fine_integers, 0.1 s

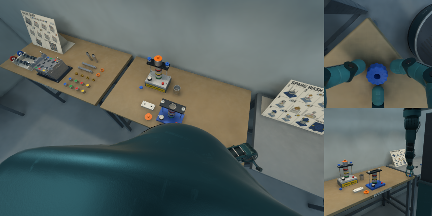R 308 -437 18, 0 -1 -100, -25 97 -1, 40, tips 0 -29 152, 24 14 152, -25 14 152. Base. Camera 90 18 892, 43 13 -89, 29 -96 0
30838,-43719,1817,-4011,31156,-91,3996,0,-2864,15234,2402,1387,15193,-2465,1423,15220,0,0,0

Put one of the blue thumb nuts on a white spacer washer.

30803,-43696,1786,-4007,31157,-76,4106,0,-2912,15236,2495,1446,15198,-2521,1482,15206,3,0,1
